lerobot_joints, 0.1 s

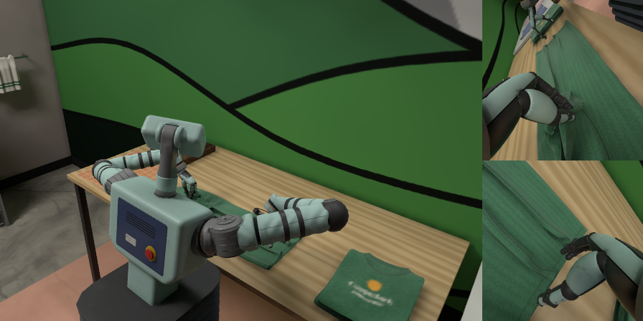R joints 99 70 -101 127 -137 73 -113, 439 -181 63, -27 0 -96, 96 0 -27, 70, tips 12 -2 104, 18 81 105, 4 80 105. L joints 26 75 -14 113 128 -83 -24, 426 286 88, 1 -2 -100, -21 98 -2, 0, tips 12 -31 106, 16 -42 105, 6 -43 107. Torso joints 199. Base. Camera -587 -801 1020, 70 55 -45, 63 -78 3
{"right_j1.pos": 99.3, "right_j2.pos": 70.2, "right_j3.pos": -100.6, "right_j4.pos": 127.1, "right_j5.pos": -137.0, "right_j6.pos": 72.7, "right_j7.pos": -113.1, "right_grip.pos": 87, "right_thumb_x.pos": 12.5, "right_thumb_y.pos": -2.4, "right_thumb_z.pos": 104.4, "right_index_x.pos": 18.1, "right_index_y.pos": 80.9, "right_index_z.pos": 105.5, "right_middle_x.pos": 3.5, "right_middle_y.pos": 80.4, "right_middle_z.pos": 105.2, "left_j1.pos": 26.4, "left_j2.pos": 74.5, "left_j3.pos": -13.6, "left_j4.pos": 112.8, "left_j5.pos": 127.9, "left_j6.pos": -82.7, "left_j7.pos": -23.7, "left_grip.pos": 0, "left_thumb_x.pos": 11.9, "left_thumb_y.pos": -30.5, "left_thumb_z.pos": 105.6, "left_index_x.pos": 16.1, "left_index_y.pos": -42.4, "left_index_z.pos": 105.3, "left_middle_x.pos": 5.8, "left_middle_y.pos": -43.3, "left_middle_z.pos": 107.1, "t1.pos": 199.2, "forward.pos": 0.0, "left.pos": 0.0, "turn_left.pos": 0.0}

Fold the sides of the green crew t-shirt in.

{"right_j1.pos": 99.3, "right_j2.pos": 70.2, "right_j3.pos": -100.6, "right_j4.pos": 127.1, "right_j5.pos": -137.0, "right_j6.pos": 72.8, "right_j7.pos": -113.1, "right_grip.pos": 87, "right_thumb_x.pos": 12.5, "right_thumb_y.pos": -1.4, "right_thumb_z.pos": 104.4, "right_index_x.pos": 18.0, "right_index_y.pos": 80.9, "right_index_z.pos": 105.5, "right_middle_x.pos": 3.6, "right_middle_y.pos": 80.5, "right_middle_z.pos": 105.2, "left_j1.pos": 26.9, "left_j2.pos": 74.8, "left_j3.pos": -13.7, "left_j4.pos": 112.6, "left_j5.pos": 128.4, "left_j6.pos": -83.0, "left_j7.pos": -23.5, "left_grip.pos": 0, "left_thumb_x.pos": 14.4, "left_thumb_y.pos": -52.5, "left_thumb_z.pos": 97.4, "left_index_x.pos": 16.4, "left_index_y.pos": -30.5, "left_index_z.pos": 100.2, "left_middle_x.pos": 4.5, "left_middle_y.pos": -33.6, "left_middle_z.pos": 102.1, "t1.pos": 199.2, "forward.pos": -0.1, "left.pos": 0.0, "turn_left.pos": 0.0}
